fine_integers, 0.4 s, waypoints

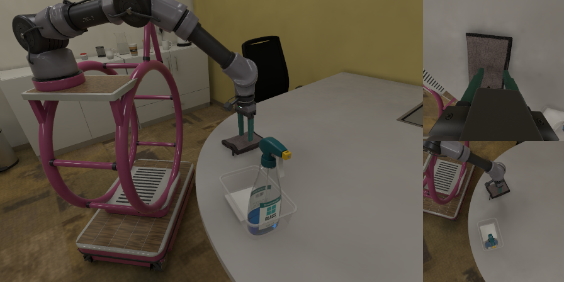R 228 647 48, -3 4 -100, 75 66 1, 44. Camera 1045 665 515, -84 -16 -51, -16 99 -5
22777,64705,4761,-12812,-28157,-425,4433

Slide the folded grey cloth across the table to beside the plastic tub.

21643,63592,4977,-11999,-28114,-612,4433
